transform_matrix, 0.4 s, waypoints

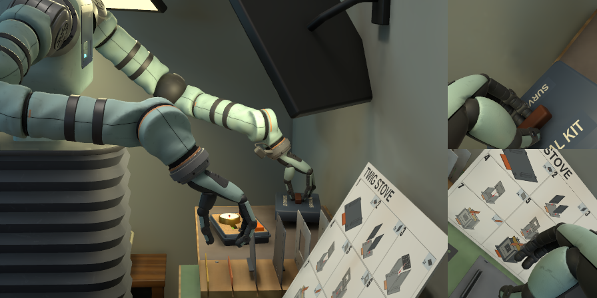R 350 -565 187, 0 0 -100, 100 -9 0, 33, tips 12 17 104, 18 62 105, 3 62 105. L 571 100 60, 0 0 -100, -99 13 0, 11, tips 12 -27 104, 17 -50 106, 3 -51 105. Camera 286 -1657 568, 6 98 -21, 100 -6 1
right matrix: 0.089 0.996 0.000 0.350 0.996 -0.089 0.002 -0.565 0.002 0.000 -1.000 0.187; gripper: 0.033; thumb: 0.012 0.017 0.104; index: 0.018 0.062 0.105; middle: 0.003 0.062 0.105
left matrix: -0.133 -0.991 -0.004 0.571 -0.991 0.133 -0.003 0.100 0.003 0.004 -1.000 0.060; gripper: 0.011; thumb: 0.012 -0.027 0.104; index: 0.017 -0.050 0.106; middle: 0.003 -0.051 0.105

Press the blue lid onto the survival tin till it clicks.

right matrix: 0.089 0.996 0.001 0.349 0.996 -0.089 0.002 -0.565 0.002 0.000 -1.000 0.188; index: 0.018 0.063 0.105
left matrix: -0.010 -1.000 -0.003 0.510 -1.000 0.010 -0.003 0.059 0.003 0.003 -1.000 0.107; gripper: 0.000; thumb: 0.014 -0.040 0.100; index: 0.017 -0.040 0.103; middle: 0.003 -0.047 0.103
